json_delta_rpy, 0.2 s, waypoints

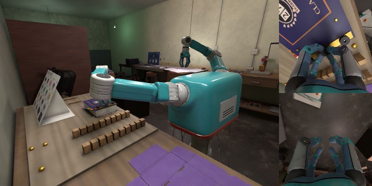R 389 -292 274, 0 -1 -100, 89 -46 0, 28, tips 0 -21 123, 21 0 123, 0 21 124, -21 0 123. L 422 461 82, 0 -1 -100, 25 -97 1, 15, tips 0 13 122, 15 0 122, 0 -15 123, -13 0 122. Base. Camera -369 755 410, 78 -56 -30, -59 -81 -1

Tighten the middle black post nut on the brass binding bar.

{"right": {"position": {"x": 0.0, "y": -0.9, "z": -0.8}, "rotation": {"roll": 0.4, "pitch": 0.1, "yaw": -0.2}, "thumb": {"thumb_x": 0.0, "thumb_y": 0.0, "thumb_z": 0.2}, "index": {"index_x": -0.3, "index_y": 0.0, "index_z": -0.1}, "middle": {"middle_x": 0.0, "middle_y": -0.6, "middle_z": 0.0}, "ring": {"ring_x": -0.3, "ring_y": 0.0, "ring_z": 0.1}}, "left": {"position": {"x": 0.2, "y": -0.2, "z": -0.1}, "rotation": {"roll": 0.1, "pitch": 0.1, "yaw": -8.4}, "grip": 0.01, "thumb": {"thumb_x": 0.0, "thumb_y": -21.9, "thumb_z": -15.1}, "index": {"index_x": -34.4, "index_y": -0.5, "index_z": -26.4}, "middle": {"middle_x": 2.0, "middle_y": 35.8, "middle_z": -28.9}, "ring": {"ring_x": 31.0, "ring_y": -2.0, "ring_z": -24.0}}, "base": {"forward": -0.5, "left": 0.0, "turn_left": 0.0}}
